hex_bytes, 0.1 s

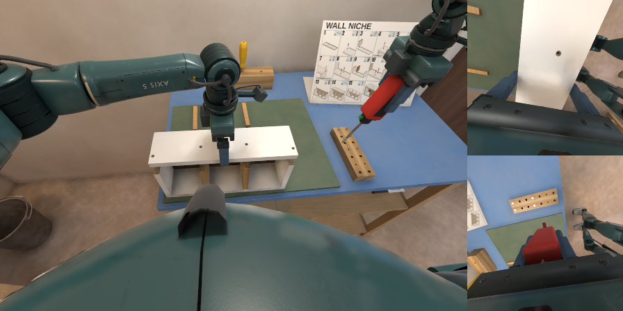R 356 324 396, -1 100 0, 10 0 -99, 42. L -26 415 339, -1 100 0, 8 0 -100, 100. Base. Head -6 54. Camera 1402, 0 81 59, 100 0 0

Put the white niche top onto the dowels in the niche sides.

800800800800800800B5E80380A83A8008008002F0800800800800800
